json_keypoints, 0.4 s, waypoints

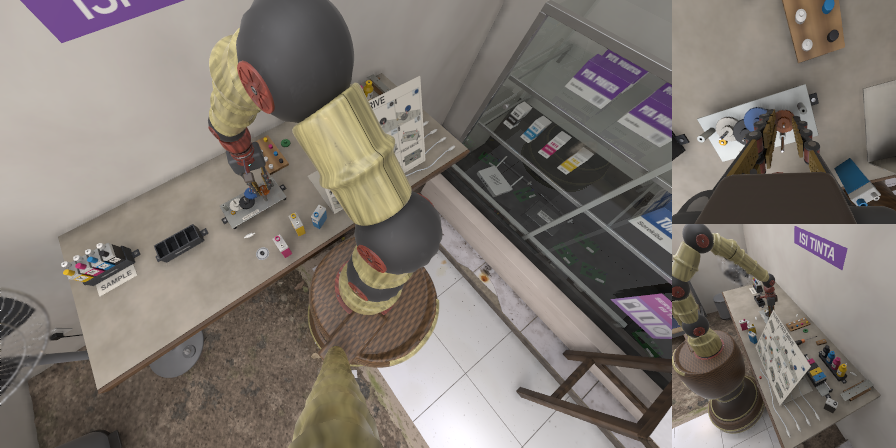R 499 -19 930, 0 0 -100, -46 -89 0, 26. Base. Camera 3 126 1650, 28 -28 -92, -73 -69 -1
{"arm": {"points": [499.2, -18.5, 1050.3, 509.4, 1.6, 930.2, 488.3, -39.5, 930.4]}, "base": [0.0, 0.0, 0.000]}

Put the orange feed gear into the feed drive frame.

{"arm": {"points": [498.9, -18.7, 1054.8, 510.0, 3.1, 934.7, 487.2, -41.4, 934.9]}}
